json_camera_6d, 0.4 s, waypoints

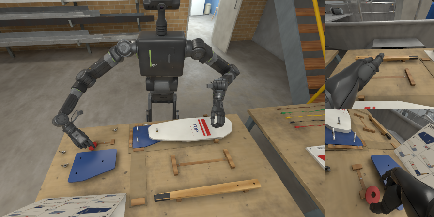R -460 221 934, 13 61 78, 76 45 -47, 45, tips 15 6 125, 15 87 126, 6 43 74, -10 41 66, -22 39 59. L 256 76 839, -52 75 41, -40 -64 65, 0, tips 64 -96 80, 23 -80 104, 5 -84 111, -13 -78 106, -32 -69 91. Base. Camera 863, 0 -71 -70
{"right": {"position": [-0.460, 0.221, 0.934], "rotation": [0.638, -0.659, 0.399, 0.758, 0.447, -0.475], "gripper": 0.045, "thumb": [0.015, 0.006, 0.125], "index": [0.015, 0.087, 0.126], "middle": [0.006, 0.043, 0.074], "ring": [-0.010, 0.041, 0.066], "little": [-0.022, 0.039, 0.059]}, "left": {"position": [0.256, 0.076, 0.839], "rotation": [-0.753, -0.177, -0.634, -0.400, -0.642, 0.654], "gripper": 0.000, "thumb": [0.064, -0.096, 0.080], "index": [0.023, -0.080, 0.104], "middle": [0.005, -0.084, 0.111], "ring": [-0.013, -0.078, 0.106], "little": [-0.032, -0.069, 0.091]}, "base": [0.000, 0.000, 0.000]}

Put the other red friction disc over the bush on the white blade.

{"right": {"position": [-0.463, 0.242, 0.961], "rotation": [0.654, -0.645, 0.396, 0.744, 0.450, -0.494], "gripper": 0.044, "thumb": [0.015, 0.006, 0.124], "index": [0.015, 0.087, 0.125], "middle": [0.006, 0.043, 0.074], "ring": [-0.010, 0.041, 0.065], "little": [-0.021, 0.039, 0.059]}, "left": {"position": [0.256, 0.076, 0.839], "rotation": [-0.753, -0.177, -0.634, -0.400, -0.642, 0.654], "gripper": 0.000, "thumb": [0.064, -0.096, 0.080], "index": [0.023, -0.079, 0.105], "middle": [0.005, -0.084, 0.112], "ring": [-0.013, -0.078, 0.106], "little": [-0.032, -0.069, 0.091]}, "base": [0.000, 0.000, 0.000]}
